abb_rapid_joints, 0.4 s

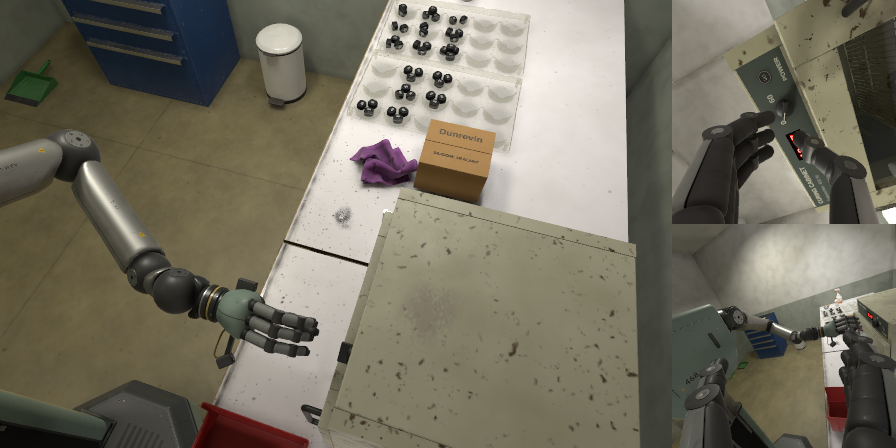R joints 52 52 -27 106 -64 56 164, 450 -105 603, -29 95 -7, 93 26 -27, 126, tips 0 -75 145, 23 74 147, 0 74 147, -23 74 147. L joints -5 62 -26 119 33 -22 16, 619 363 389, 100 0 -1, 0 50 -87, 20, tips 0 20 145, 23 -19 147, 0 -18 146, -23 -18 147. Torso joints 887. Camera 745 177 1084, -18 49 -86, 95 31 -2
T_ROB_R: MoveAbsJ [52.1,52.0,-27.4,106.3,-64.3,56.3,164.4], vmax, fine, tool0;
T_ROB_R: g_MoveTo 126.1;
T_ROB_R: Set_thumb [0.0,-75.3,145.1];
T_ROB_R: Set_index [23.0,73.6,146.7];
T_ROB_R: Set_middle [0.0,73.6,146.7];
T_ROB_R: Set_ring [-23.0,73.6,146.7];
T_ROB_L: MoveAbsJ [-5.3,61.6,-26.3,118.7,33.2,-21.9,16.3], vmax, fine, tool0;
T_ROB_L: g_MoveTo 20.3;
T_ROB_L: Set_thumb [0.0,19.6,144.5];
T_ROB_L: Set_index [23.0,-18.7,146.5];
T_ROB_L: Set_middle [0.0,-18.4,146.3];
T_ROB_L: Set_ring [-23.0,-18.3,146.7];
Set_torso [887.5];

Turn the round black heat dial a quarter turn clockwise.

T_ROB_R: MoveAbsJ [52.2,52.0,-27.5,106.2,-64.4,56.3,164.3], vmax, fine, tool0;
T_ROB_L: MoveAbsJ [-1.1,59.5,-26.8,115.9,29.8,-22.2,16.2], vmax, fine, tool0;
T_ROB_L: g_MoveTo 21.1;
T_ROB_L: Set_thumb [0.0,20.5,144.3];
T_ROB_L: Set_index [23.0,-19.2,146.4];
T_ROB_L: Set_middle [0.0,-18.7,146.4];
T_ROB_L: Set_ring [-23.0,-18.6,146.3];
